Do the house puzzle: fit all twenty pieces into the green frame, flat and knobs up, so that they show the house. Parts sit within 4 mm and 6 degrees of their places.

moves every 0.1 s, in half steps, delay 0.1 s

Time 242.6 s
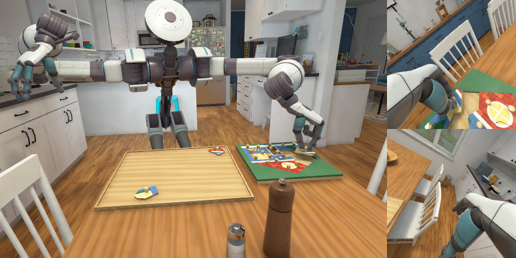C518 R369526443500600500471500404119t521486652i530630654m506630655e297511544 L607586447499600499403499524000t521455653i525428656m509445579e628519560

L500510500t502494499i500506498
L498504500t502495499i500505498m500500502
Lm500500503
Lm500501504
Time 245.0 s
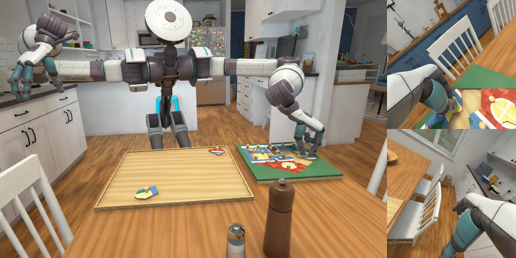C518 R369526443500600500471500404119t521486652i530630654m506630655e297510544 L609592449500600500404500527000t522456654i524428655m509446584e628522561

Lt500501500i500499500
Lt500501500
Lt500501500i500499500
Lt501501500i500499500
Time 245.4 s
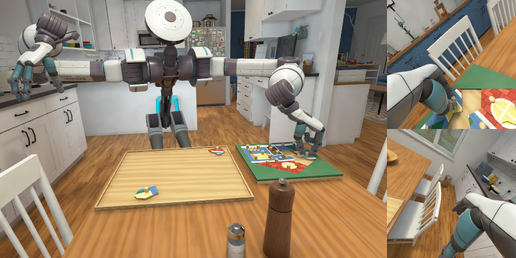C518 R369526443500600500471500404119t521486652i530630654m506630655e297510544 L609592449500600500404500527001t522458654i524427655m509446584e628521561

L500496500t500505500i499495500
L500492500t500506500i499493500m500500503
L500478500m500499504
L500466500m500499505
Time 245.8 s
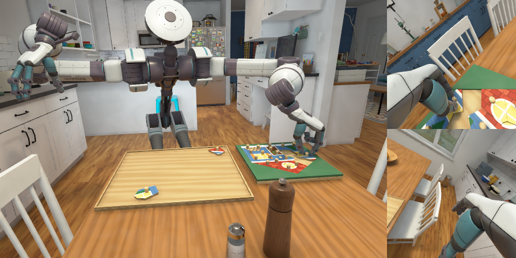C518 R369526443500600500471500404119t521486652i530630654m506630655e297510544 L609591449500600500404500527007t522462654i523423655m509446585e628521561

L491456496500506500500m500500503e500480500
L476458490500514500500m499500503e500478498
L441470478500528500500m499500503e495486487
L411490470500544502500e492496477
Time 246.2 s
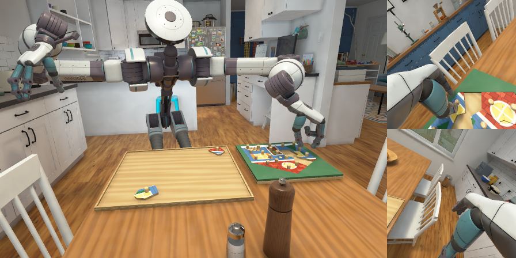C518 R369526443500600500471500404119t521486652i530630654m506630655e297510544 L607583448500600500405500531011t522464653i523419655m509445589e628518562

L389498459500556502500m500500502e488498470
L378500455500562500500e485498462
L372500455498564500500e485500462
L372502455498566502500e482502459
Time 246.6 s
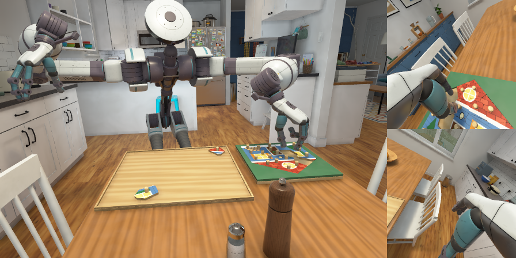C518 R369526443500600500471500404119t521486652i530630654m506630655e297510544 L585581440501600501423500564011t522464653i523419655m508445592e626517555

L372500455501566504500e479502455
L372500455500566502500e474502450
L372500455498564502500e469502445
L372502455499564504500e467502443
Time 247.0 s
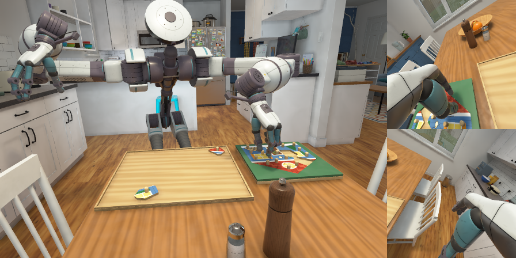C518 R369526443500600500471500404119t521486652i530630654m506630655e297510544 L558581431501600501461499592011t522464653i523419655m508445592e621517545

L374502454499564504500e462504440
L374500454499566504500e458504437
L374500454498566502500e451504432
L372502455498564502500e444506429
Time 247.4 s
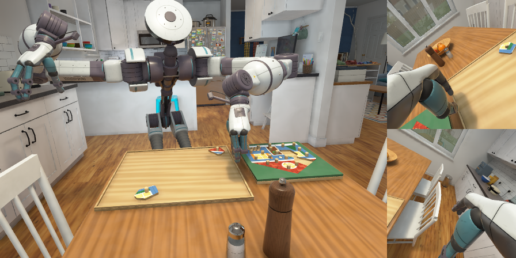C518 R369526443500600500471500404119t521486652i530630654m506630655e297510544 L532581421501600501507499600011t522464653i523419655m508445592e613517531

L371500453499564504500e433508423
L373502452501564504500e427516424
L373500452500564502500e414522418
L371500453498564502500e406528420
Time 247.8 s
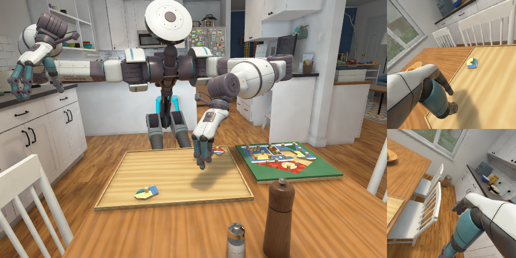C518 R369526443500600500471500404119t521486652i530630654m506630655e297510544 L505581412501600501551499586011t522464653i523419655m508445592e599518515

L372500455498564502500e396536424
L378500455498562502500e387538427
L389506459500556502500e382536434
L406518466500548502500e388536445
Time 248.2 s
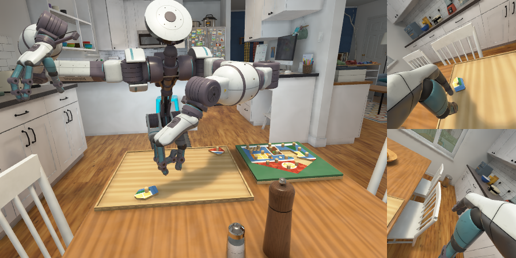C518 R369526443500600500471500404119t521486652i530630654m506630655e297510544 L478581402500600500584500554011t522464653i523419655m508445592e577524498

L432526476498534500500
L456528484498522500500
L478520492498512500500
L491510498
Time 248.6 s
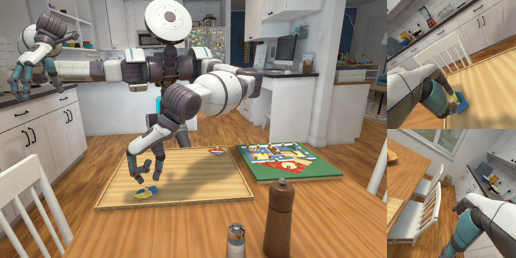C518 R369526443500600500471500404119t521486652i530630654m506630655e297510544 L463586397500600501596500529011t522464653i523419655m508445592e557531490

hold
L500502500
hold
hold
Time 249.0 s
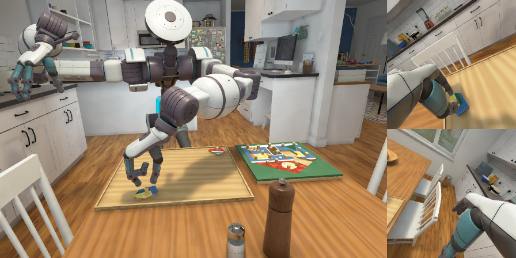C518 R369526443500600500471500404119t521486652i530630654m506630655e297510544 L462588397500600500596500527011t522464653i523419655m508445592e556532489

hold
L502506500
L502514500t500498500i501504500
L500520500t500494500i501507500
L500522500i501507500
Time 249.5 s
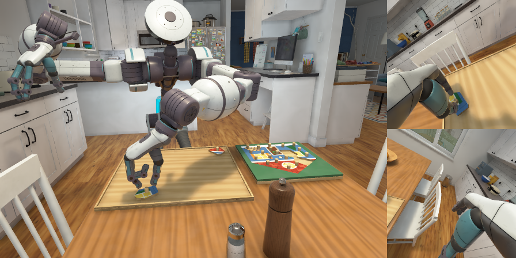C518 R369526443500600500471500404119t521486652i530630654m506630655e297510544 L462589396500600500596500527010t522463653i524421655m508445592e556533490

L500520500t500495500i501507500
L500514500t500495500i501507500
L500508500t500495500i501507500
L500506500t500498499i500504499
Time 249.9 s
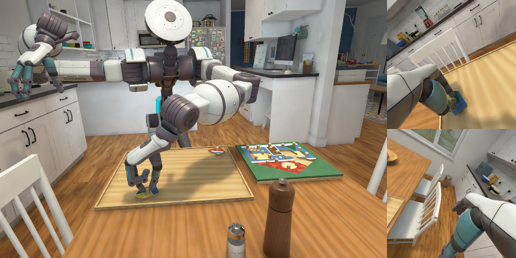C518 R369526443500600500471500404119t521486652i530630654m506630655e297510544 L462593396500600500596500528000t522458654i525428656m508445592e555536490

Lt501494498i501507497m500501498
Lt501491497i501510496m500500496
Lt501490497
L500500500t501489497i502511497m500500496
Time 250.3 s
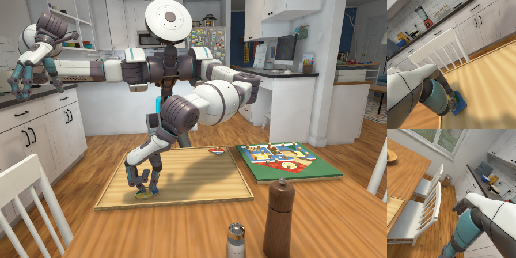C518 R369526443500600500471500404119t521486652i530630654m506630655e297510544 L462593396500600500596500528000t521457653i524430655m508445590e555536490

L500482500m500500496e502482498
L502460500m500500496e506470497
L511442504500498500500
L525446514502494500500m500500496
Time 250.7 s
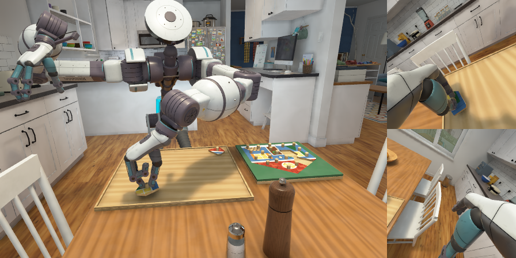C518 R369526443500600500471500404119t521486652i530630654m506630655e297510544 L462588396500600500596500528000t521457653i525430656m508445585e556533490

L560462528500484500500
L595484541500476500500m500500496e609480549
L622498553500470500500e631482569
L631500559500466502500t502490497m500499497e633482583
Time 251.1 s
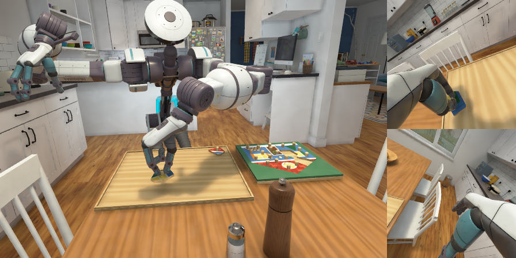C518 R369526443501600500471500404119t521486652i530630654m506630655e297510544 L477582403501600499592500540000t521457653i525430656m508445581e570528495

L634502563502466502500e624486589
L633500561502466502500e615486597
L633502561502466500500e604488599
L633500559502466500500e594484601
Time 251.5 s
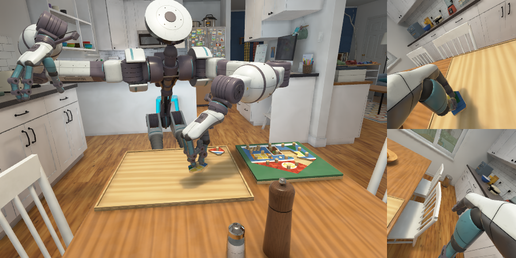C518 R369526443501600500471500404119t521486652i530630654m506630655e297510544 L505582416500600499579501562000t521457653i525430656m508444578e597524514

L633500559502466500500e587486606
L633500561502466500500e576488606
L633500561502466500500e569490609
L633500559502466500500e561492611
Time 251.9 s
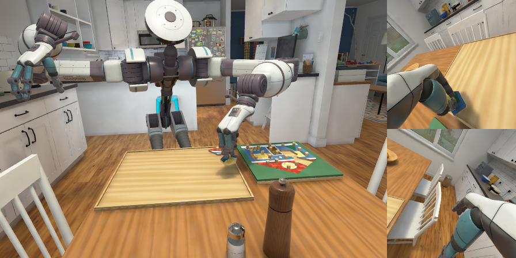C518 R369526443501600500471500404119t521486652i530630654m506630655e297510544 L533582428500600499561501580000t521457653i525430656m508444578e616522537

L633500559502466500500e553490610
L631500559502466500500e547490613
L631500561502466500500e539496611
L631500559500466498500e533496612
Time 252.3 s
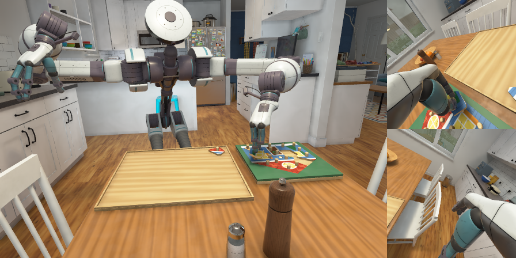C518 R369526443501600500471500404119t521486652i530630654m506630655e297511544 L561582441499600500539500592000t521457653i525430656m508444578e628520561

L626500556500466498500e525494603
L617502552502470500500
L595510541502476500500
L573520531502482498500
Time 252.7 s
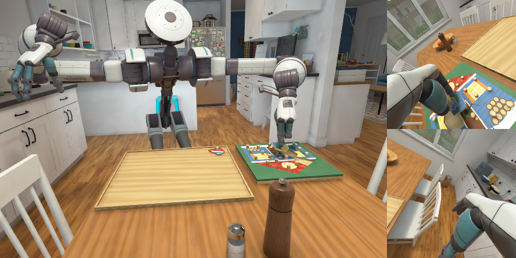C518 R369526443501600500471500404119t521486652i530630654m506630655e297511544 L587582452499600500516500599000t521457653i525430656m508444578e634519583

L544530520502488498500
L523534512500492500500
L509528504
L502516502t503490497
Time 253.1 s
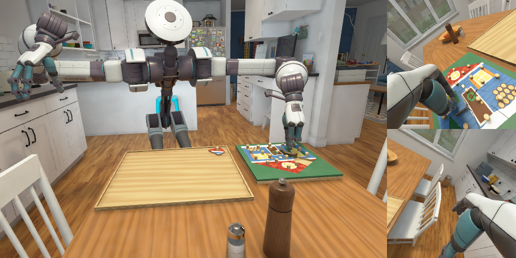C518 R369526443501600500471500404119t521486652i530630654m506630655e297511544 L596588456499600500508500600000t521457653i525430656m508444578e635521590

hold
hold
hold
hold
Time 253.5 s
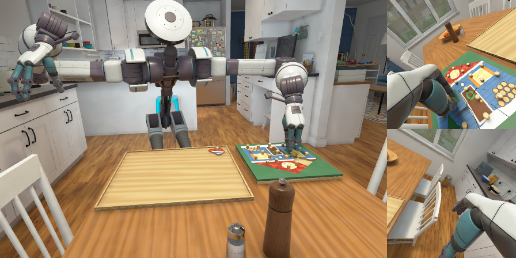C518 R369526443500600500471500404119t521486652i530630654m506630655e297511544 L596589456500600500508500600000t522457653i525430656m508444578e635522591

hold
L501500496
L501502494
L501502496500502500500
hold
L500504500
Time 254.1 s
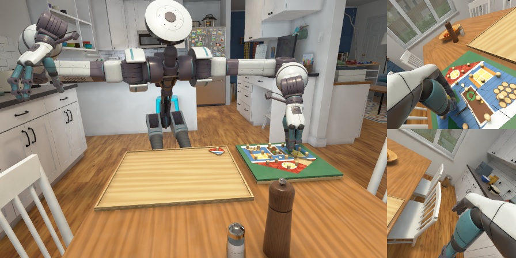C518 R369526443500600500471500404119t521486652i530630654m506630655e297511544 L596590455500600500509500600000t522457653i525430656m508444578e635522590

L500506500
L500508500
L500508500
L500508500
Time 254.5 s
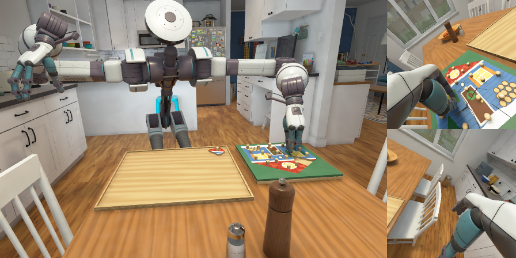C518 R369526443500600500471500404119t521486652i530630654m506630655e297511544 L596591455500600500509500600000t522457653i525430656m508444578e635522590

L500506502e500494498
L498504502
hold
hold
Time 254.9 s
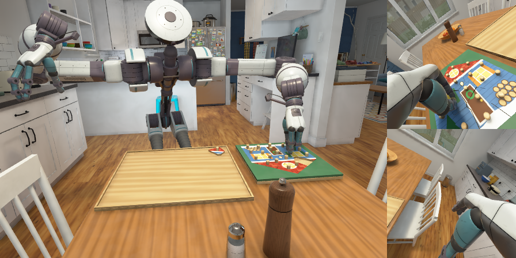C518 R369526443500600500471500404119t521486652i530630654m506630655e297511544 L596592456500600500509500600000t522457653i525430656m508444578e635522590

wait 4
Lt501495499i500505498
L498498502t501500500i500501500
Lt500501500i500499500
hold
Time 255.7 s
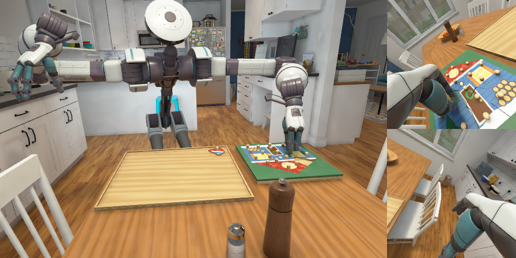C518 R369526443500600500471500404119t521486652i530630654m506630655e297511544 L596592456500600500509500600000t522457653i524429656m508444578e635522590

Lt500501500i500500499
Lt500501500i500499500
L500496500t500505500i500495500m500500501
L500492500t500508500i499490499m500500502
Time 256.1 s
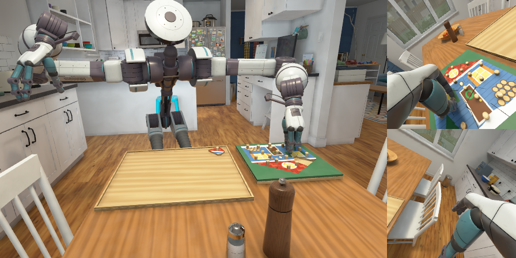C518 R369526443500600500471500404119t521486652i530630654m506630655e297511544 L595592456500600500509500600003t522459653i525427656m508444578e635522590

L502478500t500506500i499492499m500501509
L500466500t500502500i499496499m500501506
L492458501500506500500i499500500m500501509
L476460504500518500500m500500506
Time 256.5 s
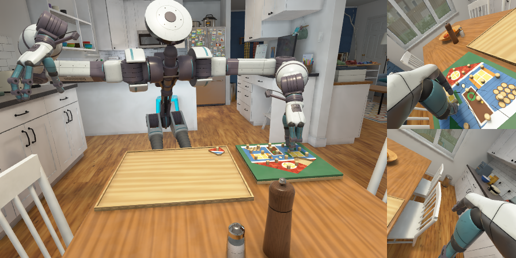C518 R369526443500600500471500404119t521486652i530630654m506630655e297511544 L595586456500600500509500600013t522465653i524419655m508445585e635521590

L449472509500540500500m500500506
L419488515502564500500
L400498520502580500500m500500502e495502462
L390500522500588502500e493504448
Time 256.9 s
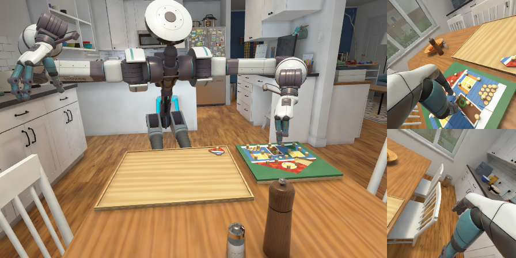C518 R369526443500600500471500404119t521486652i530630654m506630655e297511544 L583582459501600500542500591012t522465653i523419655m508446592e634520589

L386500523501592504500e490508437
L384500523503592504500e485514419
L386498521502592502500e479516406
L386500521502594502500e470518394
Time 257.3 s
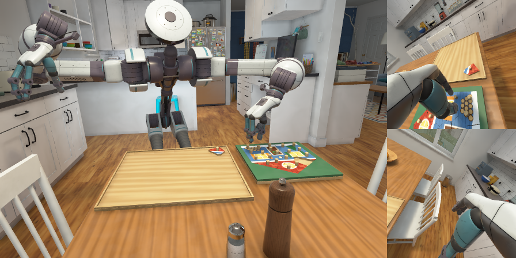C518 R369526443500600500471500404119t521486652i530630654m506630655e297511544 L559581464501600499589500546012t522465653i523419655m509446593e633521576

L386502523502592502500e463518389
L388502523504588501500e457514386
L398508521504580501500e451514389
L413516516502570502500e452518403
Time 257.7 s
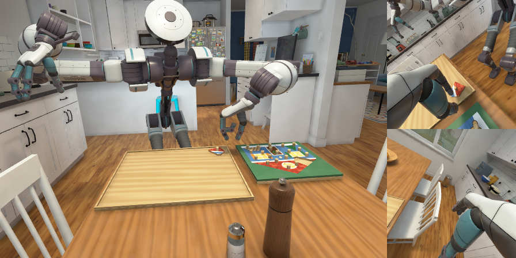C518 R369526443500600500471500404119t521486652i530630654m506630655e297510544 L536582469500600499598500483012t522465653i523419655m509446593e626525555

L437526512502552500500e460520428
L459530510502534500500e471514451
L479522506502516500500
L492512501502506500500
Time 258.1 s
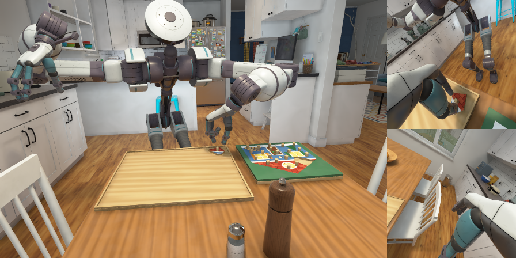C518 R369526443500600500471500404119t521486652i530630654m506630655e297511544 L524587471500600500587500451012t522465653i523419655m509446593e617528539

L498504500
hold
hold
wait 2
L500508500
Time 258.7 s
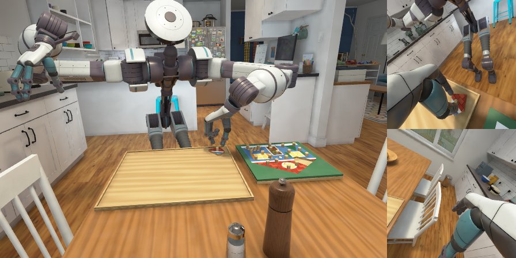C518 R369526443500600500471500404119t521486652i530630654m506630655e297511544 L524588471500600500587500450012t522465653i523419655m509446593e616529538

L500516500t499498500i500502500
L500520500t500495500i501505500
L500520500t500495500i501505500
L500518500t500495500i501506500
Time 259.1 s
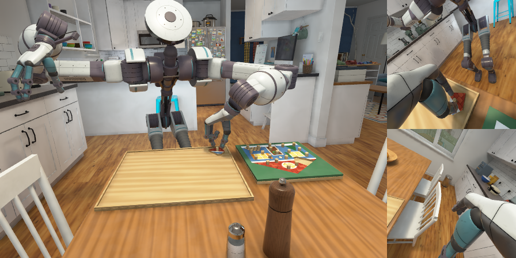C518 R369526443500600500471500404119t521486652i530630654m506630655e297511544 L524591471500600500587500450007t522462653i524422655m508446593e616530538

L500516500t499495500i500505500
L500510500t499495500i500505500
L500506500t500495500i501506500
Lt501498499i501503499
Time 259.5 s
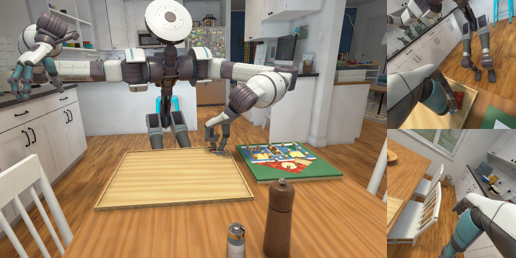C518 R369526443500600500471500404119t521486652i530630654m506630655e297511544 L524594471500600500587500450000t521457654i524427656m508446593e616532538

Lt501494498i501506498m500500498
Lt501491496i501509496m500501496
L500498500t501490497
L500480500t501490497i502510497m500500496
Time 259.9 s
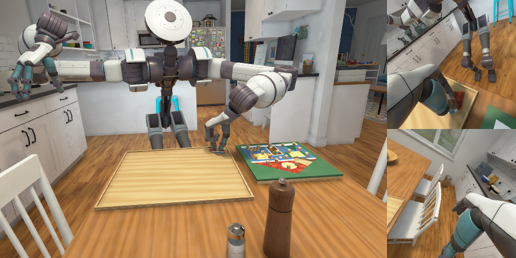C518 R369526443500600500471500404119t521486652i530630654m506630655e297511544 L524594471500600500587500450000t521456653i524429655m509446590e616532538

L500458500m500500496e504478501
L506446499500494500500m500500496e507470507
L513448495500484500500m500500496e513472518
L532466486500460500500e526480542
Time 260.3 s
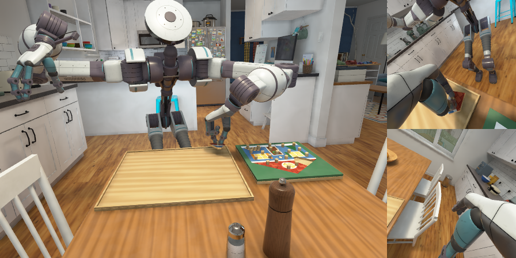C518 R369526443501600500471500404119t521486652i530630654m506630655e297511544 L524585471500600500588500453000t521456653i525429655m509446585e617528538

L549486479500438500500m500500496e539488568
L563496476500422500500e544490585
L568500473498414500500m500499497e544488594
L570500471498410500500e540484594
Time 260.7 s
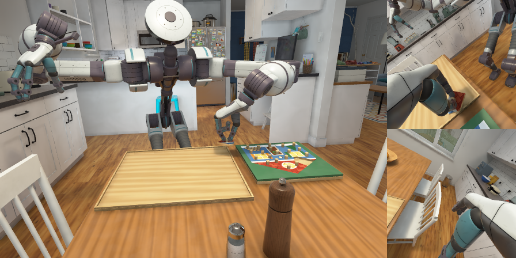C518 R369526443501600500471500404119t521486652i530630654m506630655e297510544 L535582466500600501600500497000t521456653i525429655m509446581e623525550

L570500471498410500500e532482586
L570500471498410500500t503490498m500499498
L570502473498410498500
L568500473498412498500
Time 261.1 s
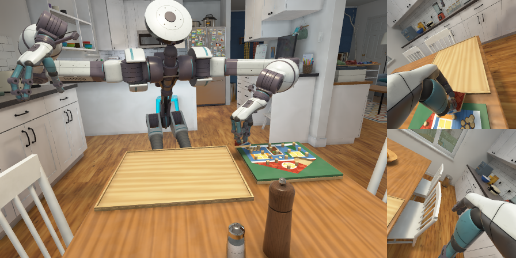C518 R369526443501600500471500404119t521486652i530630654m506630655e297510544 L550582460500600502581499559000t521456653i525429655m509444579e630521567

L566500474496416499500
L564502472498418498500
L564500472498416498500e503512516
L566500472497412496500e501516504
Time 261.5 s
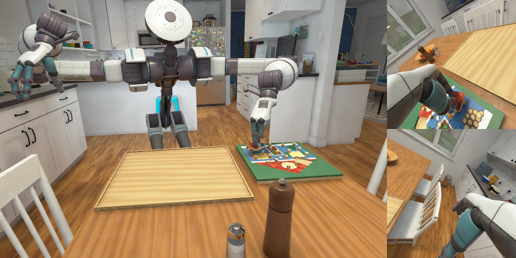C518 R369526443501600500471500404119t521486652i530630654m506630655e297510544 L564582455499600502533499594000t521456653i525429655m509444578e632520576

L570502471497410496500e495508485
L571500469497410496500e492502469
L571500469499410496500e490502457
L570500469501410494500e485504442
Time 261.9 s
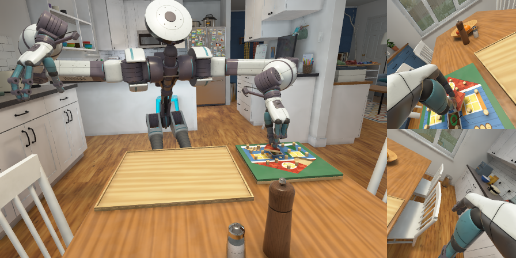C518 R369526443500600500471500404119t521486652i530630654m506630655e297510544 L578582449498600500469499595000t521456653i525429655m509444578e632521574

L570500469501410494500e479506431
L566500470501412494500e476506427
L564502472501418496500e474496427
L553508476501430496500e476492435
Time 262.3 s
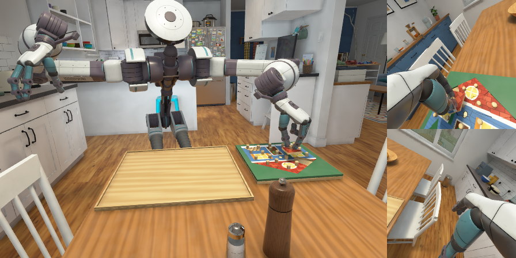C518 R369526443500600500471500404119t521486652i530630654m506630655e297510544 L592582442498600500419499558000t521456653i525429655m509444578e628523562

L543516482501444496500e478498445
L528526487501462496500
L517534493501478496500
L506530497
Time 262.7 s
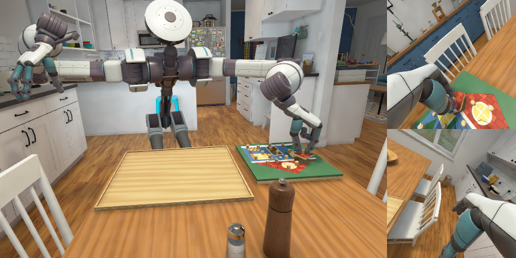C518 R369526443500600500471500404119t521486652i530630654m506630655e297511544 L600586439499600500403499526000t521456653i525429655m509444578e624523551

L502520500
L500508500500500498500
Lt504490497
hold
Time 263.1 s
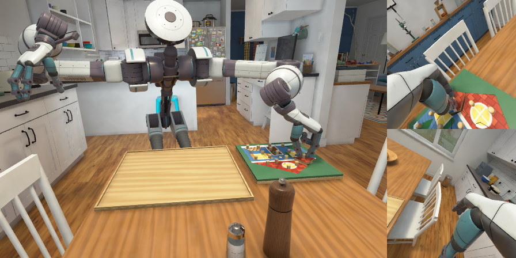C518 R369526443500600500471500404119t521486652i530630654m506630655e297511544 L601589439500600500403500524000t521456653i525429655m509444578e623525550

hold
hold
L500500500500488500500
L500502500500480500500
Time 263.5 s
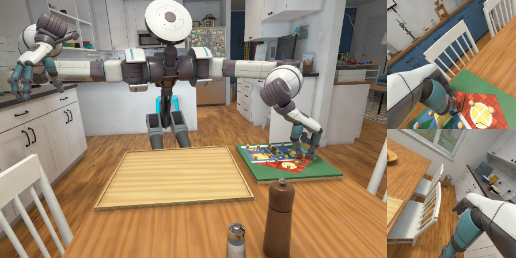C518 R369526443500600500471500404119t521486652i530630654m506630655e297511544 L601589439500600500403500523000t522456653i525429655m509444578e623525550

L498504500500484500500
hold
L502504500
L502506500
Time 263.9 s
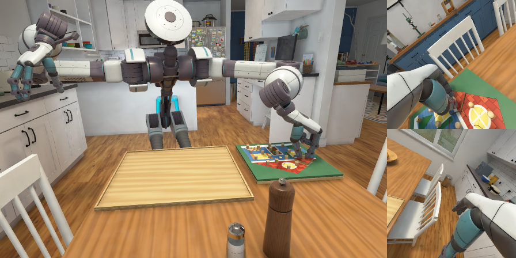C518 R369526443500600500471500404119t521486652i530630654m506630655e297511544 L601590439500600500401500514000t522456653i525429655m509444578e622526547

L500508500
L500508500
L500508500
L500506502e500496500
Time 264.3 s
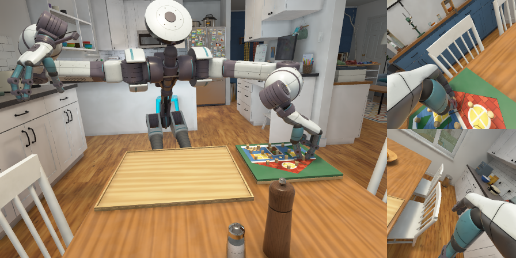C518 R369526443500600500471500404119t521486652i530630654m506630655e297511544 L601592439500600500401500514000t522456653i525429655m509444578e622526547

hold
L500502500
hold
hold
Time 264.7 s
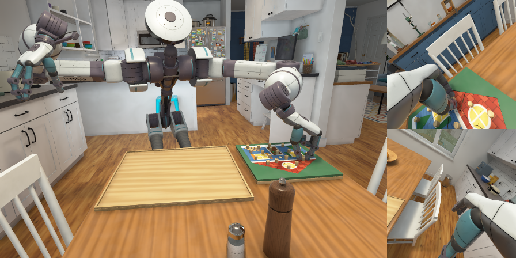C518 R369526443500600500471500404119t521486652i530630654m506630655e297510544 L601592439500600500401500514000t522456653i525429655m509444578e622526547

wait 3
L500500500t501495499i500505499
Lt500501500i500501500
L500498500i500499500
hold
Lt501500500i500499500
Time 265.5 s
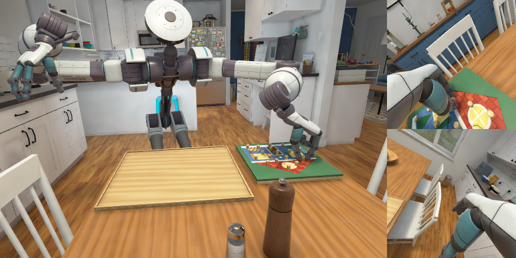C518 R369526443500600500471500404119t521486652i530630654m506630655e297510544 L601592439500600500401500514002t522458654i525428656m509444578e622526547

Lt500501500i500499500
L500496500t500505500i499495500m500500501
L500492500t500508499i499492499m500500502
L500476500t500505499i499494499m500501509
